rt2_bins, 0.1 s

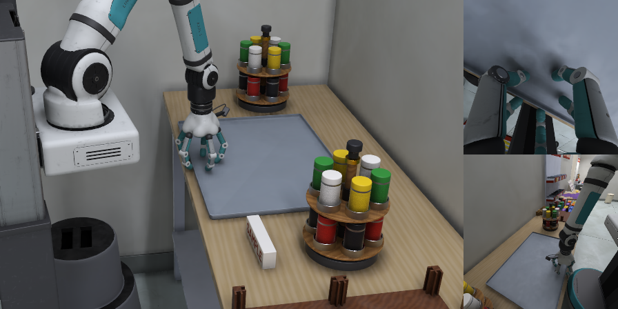R 410 198 20, 0 0 -100, -46 -89 0, 70, tips 0 -43 146, 41 -14 147, 25 35 146, -25 35 147, -41 -13 146. Base. Camera -131 -1327 873, 34 82 -46, 93 -37 3

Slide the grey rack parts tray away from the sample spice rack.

0 133 127 128 128 128 128 142 128 128 128 128 128 128 128 128 128 128 128 128 128 128 128 128 128 128
